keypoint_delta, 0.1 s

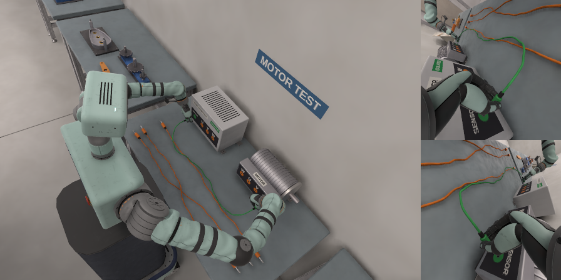R 355 1142 527, 28 96 2, -56 14 82, 10, tips 13 25 105, 17 48 106, 4 48 105. L 7 1143 1039, 12 96 25, -56 -14 81, 10, tips 12 -26 105, 18 -48 106, 4 -48 105. Base. Camera 1208, 10 78 62, 99 -12 0

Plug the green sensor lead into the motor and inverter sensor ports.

R504498503492503508502500492t502513496i500490496m500496498 L504497502503503490492500505t502488497i499508497m500504498 B500500500
